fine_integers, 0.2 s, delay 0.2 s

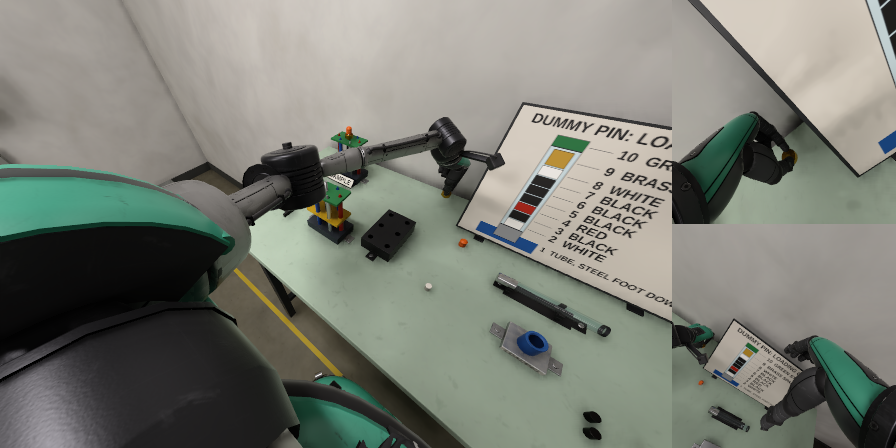R 565 -88 1314, 0 0 -100, 100 0 0, 96, tips 15 -12 123, 21 106 124, 4 106 125, -13 107 122, -28 104 102. L 695 134 911, 1 0 -100, -99 13 -1, 1, tips 15 -36 123, 16 -60 124, 6 -44 65, -10 -42 58, -22 -41 53. Base. Head 39 43. Camera 102 52 1337, 51 45 -73, 62 -78 -5
56466,-8778,131366,-22198,-22194,49,9600,1494,-1203,12307,2111,10564,12424,395,10633,12532,-1255,10668,12163,-2815,10435,10223,69500,13369,91062,-20613,23598,-44,134,1533,-3572,12306,1589,-5968,12420,634,-4444,6485,-977,-4172,5800,-2154,-4093,5264,0,0,0,6748,7555

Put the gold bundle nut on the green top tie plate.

56373,-8782,131411,-22202,-22201,38,9600,1492,-1200,12307,2112,10562,12425,393,10631,12533,-1256,10666,12164,-2816,10434,10224,69356,13244,101438,-20607,23622,-29,0,1634,-4091,12130,1711,-5495,12236,633,-4520,6347,-1063,-4214,5673,-2141,-4145,5136,12,-1,-1,6738,7546
